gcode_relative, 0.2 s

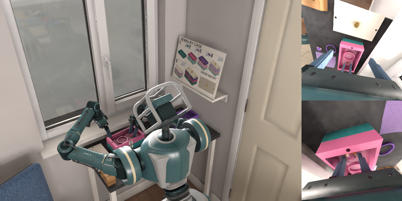R 510 -51 66, -4 43 -90, -100 -9 0, 36. L 484 145 192, 2 -25 -97, 100 10 0, 109. Base. Camera -842 596 1240, 73 -44 -52, -52 -85 -2

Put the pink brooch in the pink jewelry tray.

T1 G91 G1 X0.0 Y0.0 Z0.0 A0.0 B0.0 C0.0 S46.6
